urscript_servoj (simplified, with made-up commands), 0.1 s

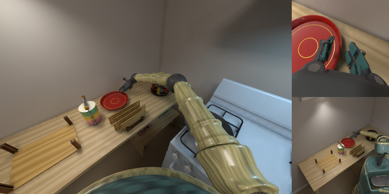R joints 93 7 57 47 -23 -39 142, 1034 122 64, 22 65 -73, 76 -58 -29, 46. Torso joints 681. Base. Head -8 40. Camera 136 -11 699, 76 -11 -64, -14 -99 0
servoj([1.6186, 0.1267, 0.9937, 0.8260, -0.4077, -0.6814, 2.4852])
rq_move(150)
set_torso([0.681])
set_base([0.000, 0.000, 0.0000])
set_head([-0.1390, 0.6994])

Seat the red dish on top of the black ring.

servoj([1.5940, 0.1188, 0.9961, 0.8083, -0.4008, -0.6696, 2.4615])
set_base([0.000, 0.000, -0.0003])
